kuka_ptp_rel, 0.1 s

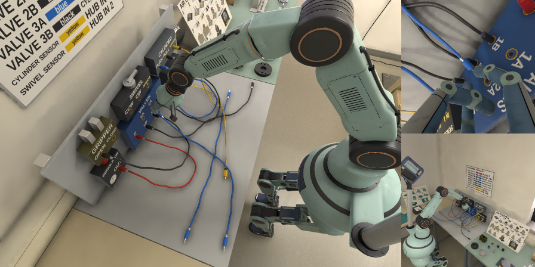R joints 0 29 92 0 25 0, 619 -4 104, 42 0 -91, 91 0 42, 28, tips 0 28 102, 17 9 146, -17 9 146. Torso joints 216. Base. Camera 312 435 787, 17 -49 -86, -94 -34 1

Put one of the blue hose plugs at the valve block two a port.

PTP_REL {A1 0.11, A2 -0.05, A3 0.21, A4 0.15, A5 -0.16, A6 -0.22}
GRIP(28.5)
